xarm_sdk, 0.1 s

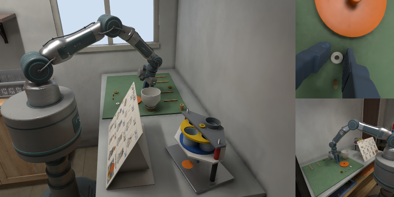R 568 282 26, -29 -2 -96, -33 94 8, 27. Base. Camera 408 -1023 733, 12 86 -49, 99 -14 -1
arm.set_servo_cartesian([567.5, 282.1, 25.7, 175.0, -16.0, -159.1])
arm.set_gripper_position(251)
base.move(0.0, 0.0, 0.0)

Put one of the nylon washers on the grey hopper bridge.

arm.set_servo_cartesian([569.1, 275.8, 25.2, 175.1, -16.1, -157.6])
base.move(-0.1, 0.2, 0.0)
